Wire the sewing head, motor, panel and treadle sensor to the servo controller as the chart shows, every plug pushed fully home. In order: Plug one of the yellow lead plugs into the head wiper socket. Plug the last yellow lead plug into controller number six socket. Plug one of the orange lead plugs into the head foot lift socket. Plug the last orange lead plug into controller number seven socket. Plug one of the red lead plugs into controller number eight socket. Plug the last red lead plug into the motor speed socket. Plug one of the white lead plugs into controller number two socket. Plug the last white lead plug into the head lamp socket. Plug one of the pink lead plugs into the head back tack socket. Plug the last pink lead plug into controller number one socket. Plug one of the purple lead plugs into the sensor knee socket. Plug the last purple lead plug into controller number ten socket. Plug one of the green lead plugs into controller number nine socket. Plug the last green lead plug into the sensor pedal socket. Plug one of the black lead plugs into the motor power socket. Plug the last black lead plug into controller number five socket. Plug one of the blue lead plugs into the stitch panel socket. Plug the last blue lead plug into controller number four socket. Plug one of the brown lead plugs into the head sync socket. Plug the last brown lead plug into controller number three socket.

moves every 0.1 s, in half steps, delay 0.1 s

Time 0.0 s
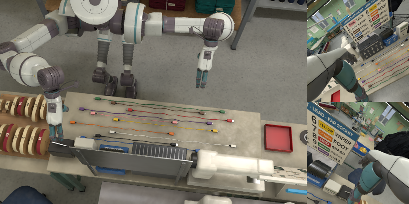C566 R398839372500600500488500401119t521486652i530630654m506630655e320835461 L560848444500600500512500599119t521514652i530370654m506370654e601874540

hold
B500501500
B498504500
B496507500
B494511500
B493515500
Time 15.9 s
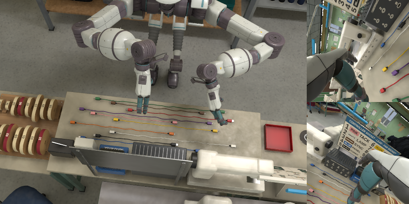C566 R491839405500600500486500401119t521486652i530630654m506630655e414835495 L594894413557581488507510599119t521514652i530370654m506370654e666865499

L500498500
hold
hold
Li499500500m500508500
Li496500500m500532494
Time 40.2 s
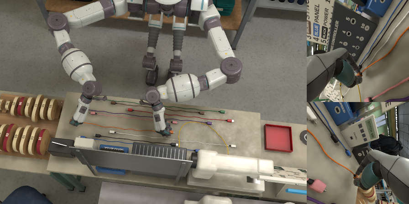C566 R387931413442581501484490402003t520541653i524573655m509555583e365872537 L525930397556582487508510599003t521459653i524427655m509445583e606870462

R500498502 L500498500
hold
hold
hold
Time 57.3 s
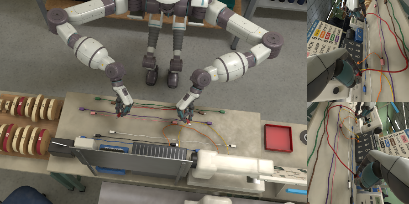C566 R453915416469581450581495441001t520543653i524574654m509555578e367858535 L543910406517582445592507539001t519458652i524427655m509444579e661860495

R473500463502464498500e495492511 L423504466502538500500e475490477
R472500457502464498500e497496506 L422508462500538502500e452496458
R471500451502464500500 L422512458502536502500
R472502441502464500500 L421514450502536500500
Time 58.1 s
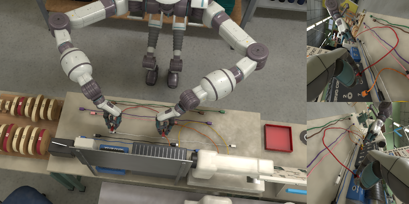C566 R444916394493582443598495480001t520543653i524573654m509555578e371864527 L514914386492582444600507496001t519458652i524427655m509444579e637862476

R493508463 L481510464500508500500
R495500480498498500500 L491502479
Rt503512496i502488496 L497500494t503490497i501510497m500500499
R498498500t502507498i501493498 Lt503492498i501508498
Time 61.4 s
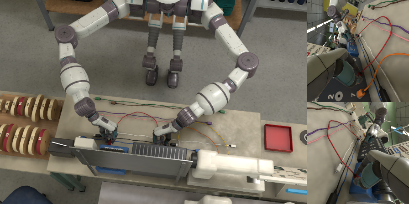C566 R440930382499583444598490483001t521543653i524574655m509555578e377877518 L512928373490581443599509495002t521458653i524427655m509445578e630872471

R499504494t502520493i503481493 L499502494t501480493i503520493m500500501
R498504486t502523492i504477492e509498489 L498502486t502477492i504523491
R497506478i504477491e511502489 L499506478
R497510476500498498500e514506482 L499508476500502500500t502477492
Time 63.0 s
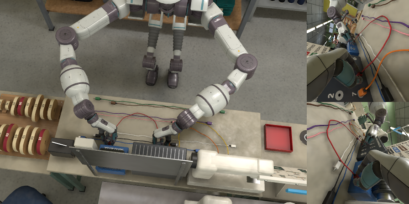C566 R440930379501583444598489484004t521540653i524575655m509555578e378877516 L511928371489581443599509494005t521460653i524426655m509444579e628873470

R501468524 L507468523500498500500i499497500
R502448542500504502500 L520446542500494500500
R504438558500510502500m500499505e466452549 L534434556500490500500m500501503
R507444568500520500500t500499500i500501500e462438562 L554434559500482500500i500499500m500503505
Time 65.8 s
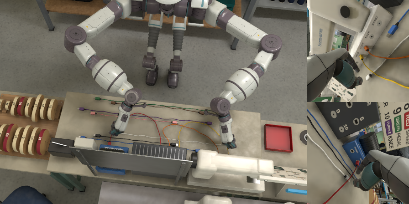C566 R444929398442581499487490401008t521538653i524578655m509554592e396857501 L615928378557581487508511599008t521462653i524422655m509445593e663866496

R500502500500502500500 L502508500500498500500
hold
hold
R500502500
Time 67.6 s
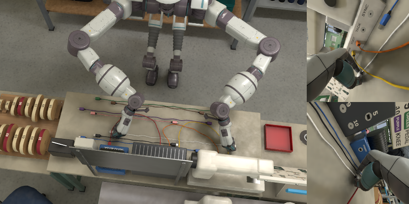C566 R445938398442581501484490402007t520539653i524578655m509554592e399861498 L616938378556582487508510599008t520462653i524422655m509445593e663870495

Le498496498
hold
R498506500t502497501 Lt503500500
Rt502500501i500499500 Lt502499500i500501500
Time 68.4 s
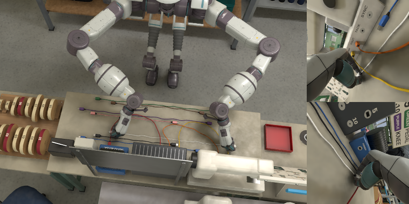C566 R444938398442581501484490402003t520542653i524575655m509554592e398861498 L615938378556582487508510599004t520460653i524425655m509445593e662869495

Rt502504499i501495499 Lt501498499i500502499
Rt502508498i501491498m500500497 Lt502493499i501507498m500500498
Rt502511497i501489497m500499496 Lt502489498i501510497m500501496
R500504500 L500500500t502490498
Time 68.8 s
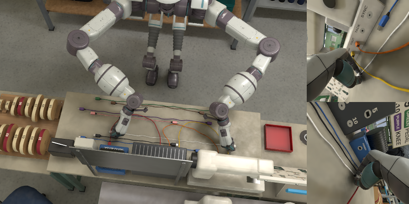C566 R444938398442581501484490402001t520542653i524574655m509554590e398861498 L615938378556582487508510599002t520459653i524427655m509445591e662869495

R508500499m500500496 L500494500t502489497i501510497m500500496
R520496497m500500496 L498484498t502491497i501509497m500500496
R534492496m500500496 L494466499t502494498i501506498m500500496
R540490495t502507499i501493498m500500496 L492456501t502495499i501505499m500500496
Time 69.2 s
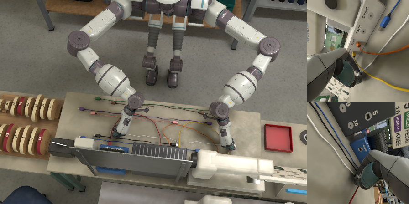C566 R448938397442582501484490402001t520542653i524574655m509554585e400861497 L614935378556581487508510599002t520458653i524427655m509446586e662869495

R536482497t502504499i501496499m500500496 L494468503e500484502
R532474498m500501498
R522466497t501505499m500501500e513480494 L498500500
R514468498e512476496
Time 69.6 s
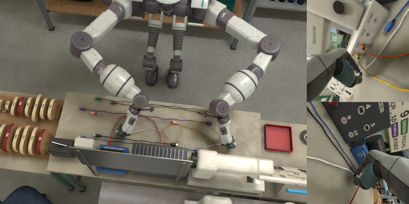C566 R454933397442582501484490402002t521542653i524574655m509555582e404859494 L613931378556582487508510599002t521459653i524427655m509446583e662867495

R508480499e506484499
hold
R500500500
hold
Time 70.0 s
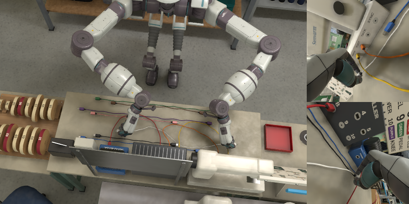C566 R455930397442581501484490402002t521542653i524574655m509555583e405857494 L613930378556582487508510599002t521459653i524427655m509446583e662866495

hold
hold
R507480505500496500500t501507498i500494498m500500501 L503490504500504500500t501493498i501507498m500500501e511506511
R515456508500492500500t501508498i500493498m500500499 L503478510500508500500t501492498i501508498m500499499
R528430514500486500500i501493498m500500498 L506466517500514500500m500499498
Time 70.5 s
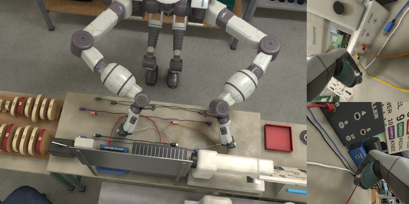C566 R456928397442582500486490402002t521542653i524574655m509555583e404856495 L614930379556581486510510599002t521458653i524427655m509446583e664867496

R541414517500480500500m500500497e496454515 L507454519500520500500m500499497
R551416518502474500500i501492498e496450517 L509460523500528502500t501491498i501509497m500500497
R558422514502468502500m500501498 L513462519500534502500m500500498
R562438510502464500500t502509497i502491497 L512472515500536502500t502489497i502510496
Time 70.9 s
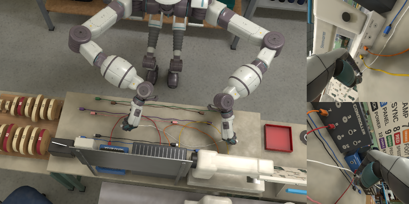C566 R465911400443581491502490401002t521542653i524574655m509555580e403846498 L615921382553581477526510596002t521459653i524427655m509445580e671866506

R560452508502464500500t502511497i502489497 L512478513500536502500t502487496i502512496
R557466505502464500500t502512496i502488496e497482508 L509484511502538502500t502486496i502513496m500500499e531500548
R557474503500464500500t502514496i502487495 L511486509502538502500t502485495i502515495e528498547
R557482503500464500500t502515496i502485495 L511490507502538502500t502484495i502516494
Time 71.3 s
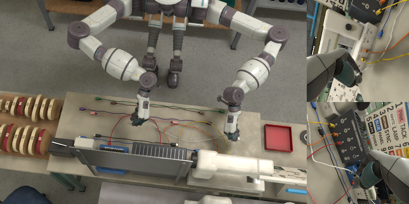C566 R478901401446581477528491404002t521542653i524573655m509556579e403843500 L616917384545582464551509586002t521458653i524427655m509444579e678866515

R557488501502462500500t502516495i502485495 L513494504500538502500
R556492497502462498500 L510496503500538502500
R554494495500464498500e498504500 L510498503502538502500i503516495
R554494495500464500500e504500497 L508498501502538502500
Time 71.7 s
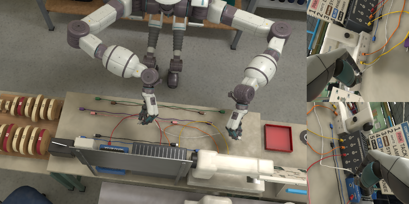C566 R491899400455581463554492416001t520543653i524573655m509556579e403843500 L618915385532582453574509567001t520458653i524427655m509445579e682867522

R554494493502462500500e502502498 L512496498500536502500
R555494491502462498500e503506496 L511496494500536502500
R553496489502464498500 L509498493502538502500
R552496485502464500500 L509500491502538502500
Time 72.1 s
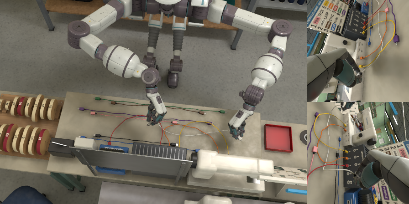C566 R503897398466581453574493433001t520543653i524573655m509556579e404843499 L619914384519582446589509545001t520458653i525427655m509445579e683869524

R552498481502462500500 L508498487502538502500
R554500479500462498500e516508486 L508500483502538502500e486502474
R551500475500464498500 L507502479502538502500
R550500467502464498500 L507502473500538502500
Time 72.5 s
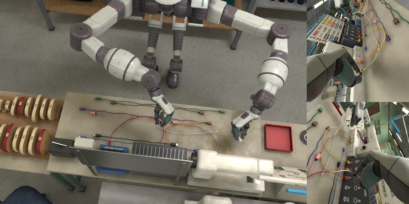C566 R515896394479581446589493455001t520543653i524573655m509556579e408845496 L621913381503583444597510520001t520458653i525427655m509445579e681870519

R549506461502464500500 L506506467500536502500
R546510454502466500500 L503508459502532500500
R538512449500472500500 L502512455502528500500
R524510452500480498500 L498512456500520500500e458504445
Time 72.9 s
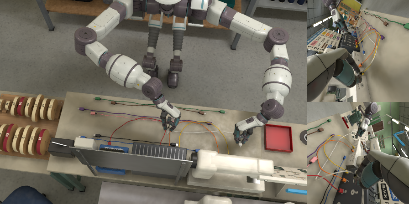C566 R524897386490582444597494475001t520543653i524573655m509556579e415851489 L621914375491583445599511499001t520458653i525427655m509445579e673872507

R513510462500488498500 L497510464500510500500e466498454
R505504479 L497504480t503486496i501514495
Lt503491498i500509497
Rt503513497i502487496 Lt503493498i501508498
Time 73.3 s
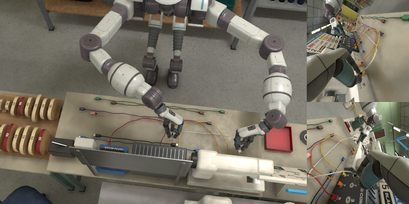C566 R527899379495582443598493482001t520543653i524573655m509556579e419854487 L620916368486583446599511492002t520458653i524427655m509445579e668872501

Rt503508498i501491497m500500499
Rt503506499i501493498 Lt502492498i501508498
hold
Rt502507498
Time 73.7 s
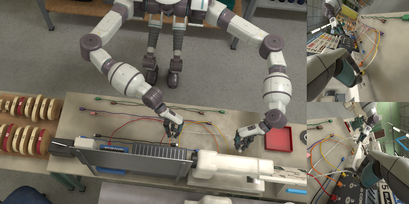C566 R527899379495582443598493482002t521542654i524574655m509556578e419854487 L620916368487583446599511492002t522458653i524427655m509445579e669872502

Rm500500501
R500504500t501509498i501492498 L502504498500502500500t501491498i501509497
R497524492t501510497i501491497 L503524490500504500500t501490498i502510497
R492548483e503522494 L502548482502506498500t501490497
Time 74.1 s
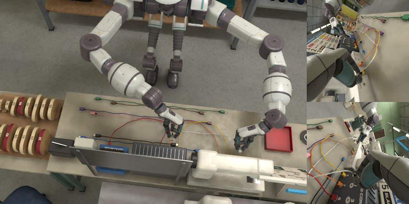C566 R527899379495582443598493482002t521542653i524574655m509556579e419855486 L621917368486583446599511491002t521459653i524427655m509445579e668873500

R491558477e503526494 L503558475502508498500
R491552477502502498500e503528494 L501552474
R493536481m500500499e505526493 L501536478500504500500
R496518484e505516495 L500520482
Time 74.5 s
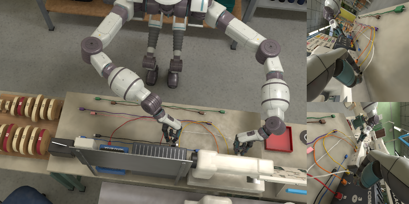C566 R525911375495583444598493481002t521542653i524574655m509556579e420861485 L621928363485584447599510487002t521458653i525427655m509445579e662878494

R497508490e504508497
hold
hold
R502498502 L500500500
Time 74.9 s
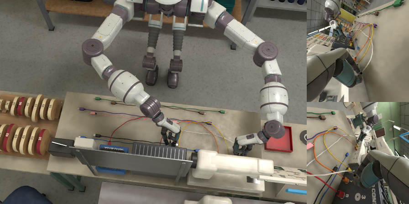C566 R524912373495583444598493481002t521542653i524574655m509556578e420862484 L621929362484583447599510486002t521458653i525427655m509445579e661878493

hold
hold
R499500496499498504500 L500500498500496500500
R499500494499498506500 L499500496498494500500
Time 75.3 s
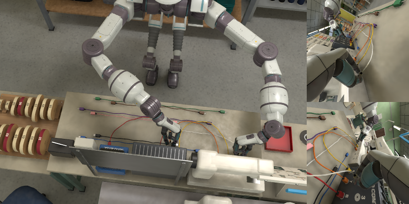C566 R524912373495582443598494482002t521542653i524574655m509556578e421862484 L621929361485584447599510487002t521458653i525427655m509445579e661878493

R499500492499498504500 L499502492
R499500490 L499502490498498500500
R498502486 L496502488
R498502486 L498502488
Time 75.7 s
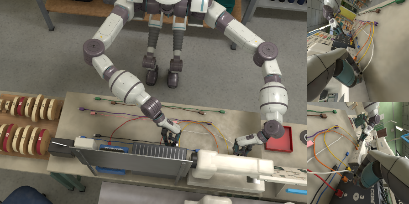C566 R525912371494582443598495483002t521542653i524573655m509556578e422862484 L621929360486583446599510489002t522458653i525427655m509445579e660878493

Rt501512497i502489497 L499502490t500488497i501512496
Rt501514496i502487496 Lt501486496i502514495
Rt501516495i502485495 L499504492t500484495i502516494
Rt501517494i503483494 Lt501482495i503518494
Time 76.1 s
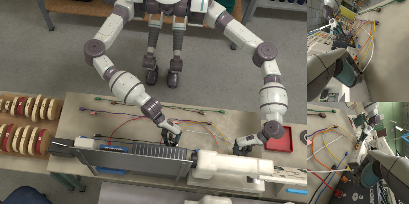C566 R525912371494582443598495483002t522542653i524573655m509556578e423863483 L621929359486583446599510489002t522458653i524428655m509445579e660879492

Rt501519493i503481493 Lt501480493i503519493
Rt502522492i504478492 Lt502477492i504522491
R496506497t502524492i504477491 Lt502475491i504524490
Ri504476491 Li504525490
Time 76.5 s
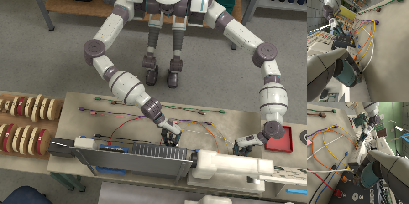C566 R525912371494582443598495483001t522543653i525573655m509556578e422863483 L621929359486583446599510489001t522458653i525428655m509445579e660879492

R494506489 L496504488
R495506480 L496506482500502500500
R493510475500498500500 L493510479
R492514473t502524491 L493514477500502500500
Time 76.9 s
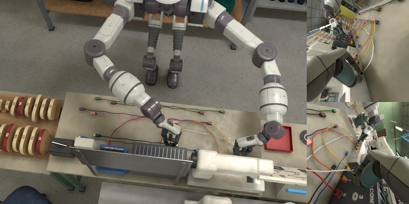C566 R525912370494582443598495483001t522543653i524573655m509556578e424864483 L621929358485583446599510489001t522457653i528428655m509445579e658879490

R493516475 L493514477
hold
L496512486
hold
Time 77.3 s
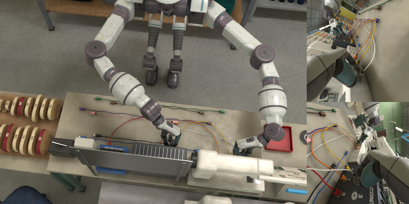C566 R524912369495582443599495484001t522543653i524573655m509556578e424865482 L621929357485583446599510488000t521457653i528428655m509445579e656879488

hold
L497506494t502482494i499518493
L500502498t500495499i499505499
L500500498t501500500i501500500
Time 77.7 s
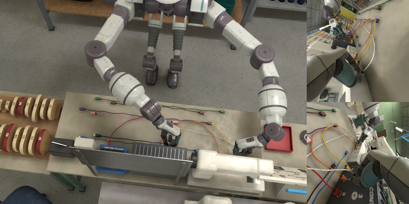C566 R524912369495582443599495484001t523543653i524573655m509556578e424865482 L621929357485583446599510488001t520458653i526428655m509445579e657879489

Lt501500500i501500500
Lt501500500i501500500
L500506498t500501499i500500499
L503508506498496500500t500503499i501497499e521492521
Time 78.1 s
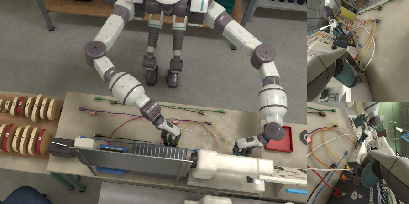C566 R524912369495582443599495484001t523543653i524573655m509556578e424865482 L621929357485583446599510488004t521459653i528426656m509445579e657879489

Re506498497 L504510516496492501500t501504499i501496499
L504508514
Lt500501500i498498500m500501504
L499508496500500500500t500499501i497499501m500500507
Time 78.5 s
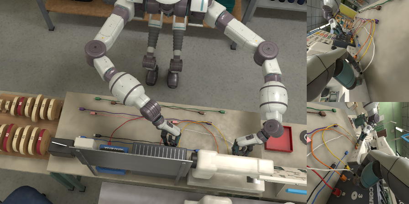C566 R524912369495582443599495484001t523543653i524572655m509556578e424864483 L621929360487581443599510492010t521463652i529422655m509445579e662878494

Li497500500m500499509
Li497500500m500500508
Lm499501506
Lm499501504
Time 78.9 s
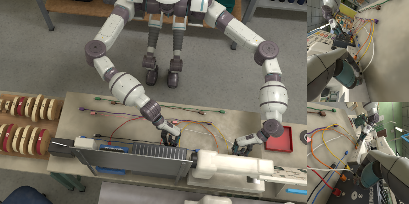C566 R524912369495582443599495484001t523543653i524572655m509556578e424864483 L621929360487581443599510492008t521462653i524422655m509445590e662878494

L499508494i499500500m500500503
L499510492
hold
hold
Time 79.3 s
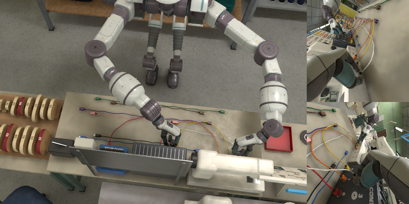C566 R524912369495582443599495484001t523543653i524572655m509556578e424864483 L621930359487581443599510492008t521462653i523422655m509445593e661878494

L501506496
hold
Lt500498500i500502500
Lt500495500i500505500
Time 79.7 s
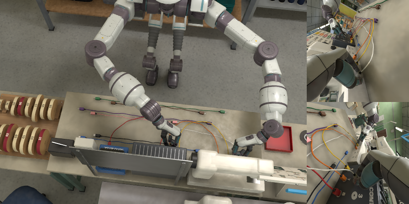C566 R524912369495582443599495484001t523543653i524572655m509556578e424864483 L622930359487581443599510492008t521462653i523422655m509445593e661878494

L499504496t500495500i501506500
Lt500495500i500501500
Lt500498499i500503499
Lt501493497i502509497m500500498
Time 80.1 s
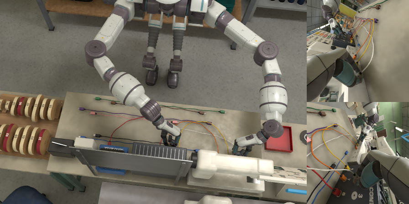C566 R524912369495582443599495484001t523543653i524572655m509556578e424864483 L621930359487581443599510492003t521458654i524424656m509445593e661878494

Lt501488496i502516495m500501496
Lt502485496i503517495
Li502515495m500500496
Lm500500496
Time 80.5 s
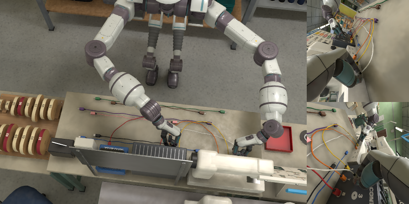C566 R524912369495582443599495484001t523543653i524572655m509556578e424864483 L621930359487581443599510492001t521457653i524427655m509446589e661878494

Lm500500496
Lt502486495m500500496
hold
Lt502483494i503517494m500500496
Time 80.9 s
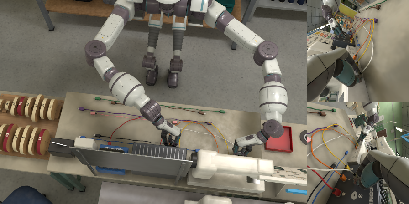C566 R524912369495582443599495484001t523543653i524572655m509556578e424864483 L621930359487581443599510492001t521457653i524426655m509446584e661878494

L499504494t503476491i505524490m500500496
L497504492t503475491i505525490
L496502488t503474490i503526489m500499498
L496502484
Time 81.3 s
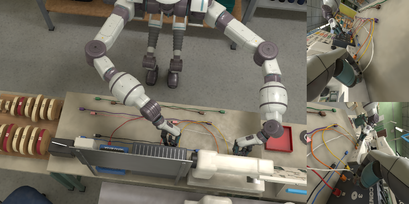C566 R524912369495582443599495484001t523543653i524572655m509556578e424864483 L621930359487581443599510492000t522457653i528427655m509446580e661878493

L500506482
L504510483
L502514486
L498514486
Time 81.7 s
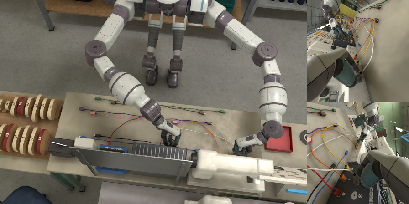C566 R524912369495582443599495484001t523543653i524572655m509556578e424864483 L621930358487582444599510491000t523457653i524427655m509445579e660879492

L494510487
L494506487500500500500
L496508482
L499512478
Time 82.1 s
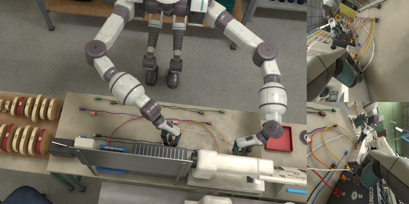C566 R524912369495582443599495484001t523543653i524572655m509556578e424864482 L621930358487581444599510491000t523457653i524427655m509445579e659879491

L499512480
L500512482500500500500
L500514482
hold
